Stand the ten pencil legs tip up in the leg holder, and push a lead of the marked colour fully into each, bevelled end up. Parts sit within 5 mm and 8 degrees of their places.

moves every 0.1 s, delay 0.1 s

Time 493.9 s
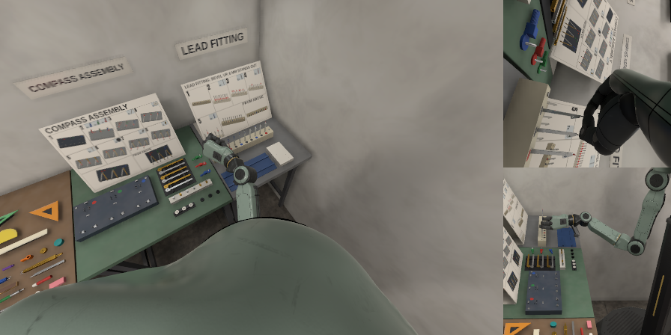C556 R456650391492523597404472499000t522549629i525563630m508553580r487550571e499662254 E514556

R501502499508501502500
Ri500497499
R500502500
Rt501502499i500498499
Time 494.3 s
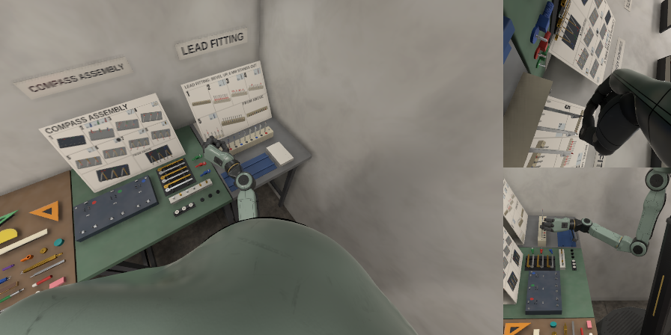C556 R457650390493511599405470496000t522549628i525563630m508553580r487550571e500662251 E514556

R500500500m500500501r500500501
Rt501503499
R501499501t501502499
R502499501
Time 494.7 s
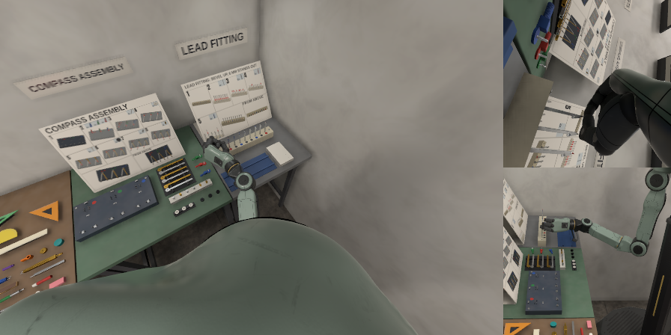C556 R457651390493511599405470496000t521549628i525563630m508553580r487550571e500662251 E514556

Ri500498500m500500501
Rr500500501
hold
hold
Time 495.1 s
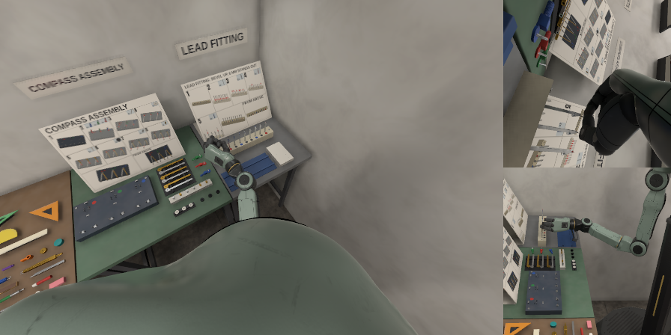C556 R457650391493511599405470496000t521549629i525562631m508553581r487550572e500662251 E514556

R500497501499500499500
R500495501497500499500
R499496501493499499500
R498497501488499498500
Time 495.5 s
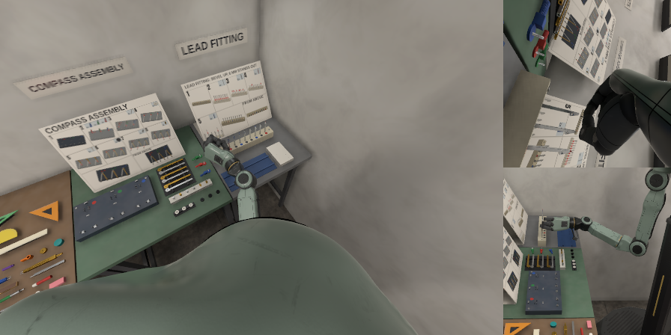C556 R457649391492514599404471497000t521549629i525562631m508553581r487550572e500662252 E514556

R499498503484499497500i500499499
R499498504481499497500t501503498
R499499504480500497500t501504498i500498499r500500499
R499499504479500497500m500500499
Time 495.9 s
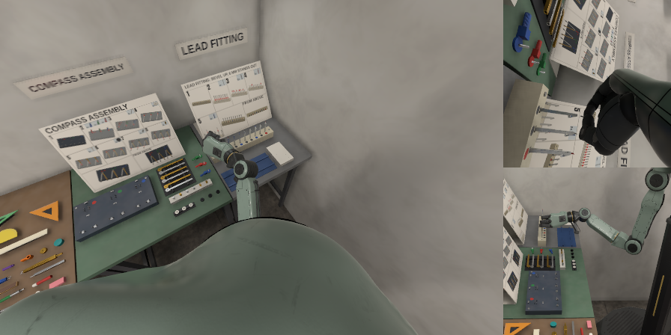C556 R456650392492538592403475502000t522549629i525563630m508553581r487550572e499661259 E514556

R498498504478499497500m500501498r500500498
R499499503483500498500
R500501502490500499500i500497498
R500501500495500499500
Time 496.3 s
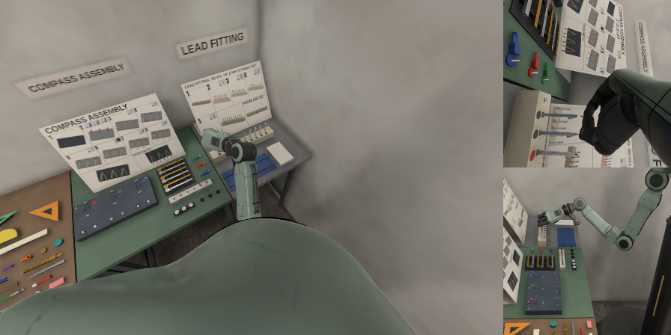C556 R456651393494562579402480508000t522549629i525563630m508554579r487550570e498658272 E514556

Rt501503499i500498499
Rt501502499m500499501r500500501
hold
Rm500499502r500500502
hold
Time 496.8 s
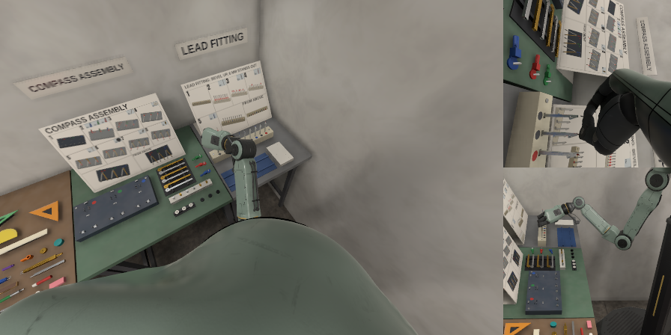C556 R456651393495564577402481509000t522549629i525562630m508553580r487550571e497658274 E514556

R500500500
R501502499
hold
R500502499
R500502499
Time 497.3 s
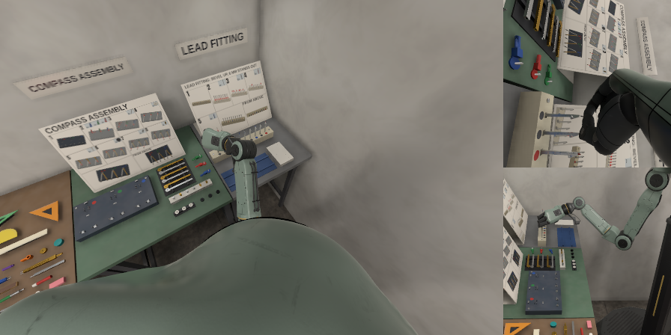C556 R456651392495564577402481509000t522549629i525562630m508552581r487550572e498658274 E514556

hold
hold
R501500501
hold
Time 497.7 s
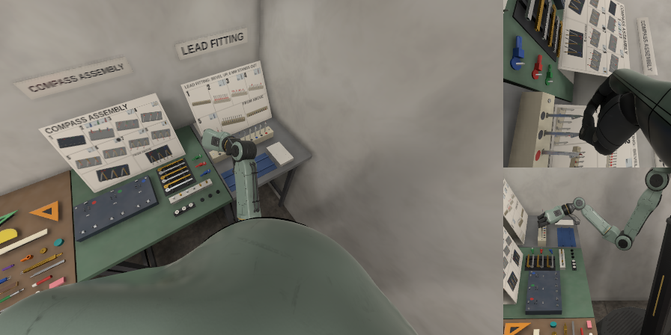C556 R456652392495564577402481509000t522549629i525562630m508552581r487550572e498658273 E514556

R501500501
R501500501
hold
R500500501
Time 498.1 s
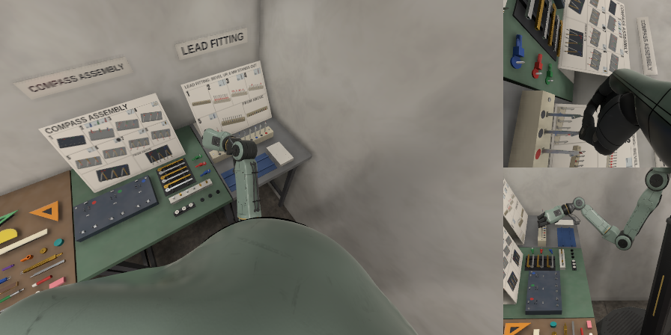C556 R457652393494564577402481509000t522549629i525562630m508552581r487550572e498658274 E514556

hold
hold
hold
R501501501
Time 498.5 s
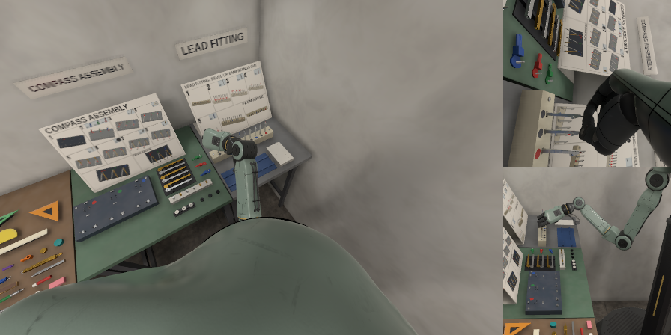C556 R457652393494564577402481509000t522549629i525562630m508552581r487550572e498658274 E514556

hold
hold
R500501500504500501500
R500501499508500501500
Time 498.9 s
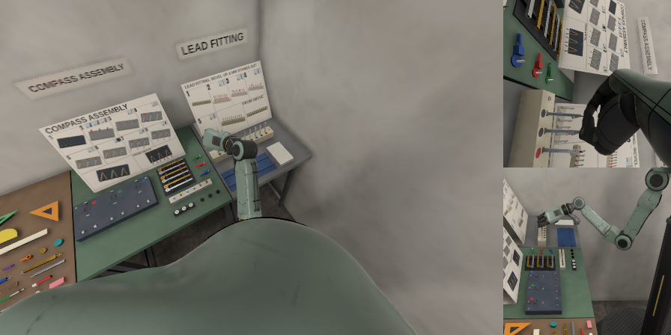C556 R457652393494564577402481509000t522549629i525562630m508552581r487550572e498658274 E514556

R500501498512500502500
R500501497516500502500t501503498
R501502496518501502500t501504498i501497499m500501499r500500499
R500501495518501502500m500501498r500500498
